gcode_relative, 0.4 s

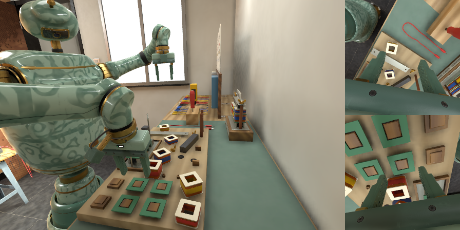R 463 -215 83, 0 23 -97, -100 -1 0, 57. L 420 291 286, 1 0 -100, 93 37 1, 60. Base. Camera 665 -562 348, -24 93 -29, 97 23 -7

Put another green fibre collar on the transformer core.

T1 G91 G1 X0.0 Y-0.2 Z-6.3 A0.2 B0.3 C0.1 S57.4
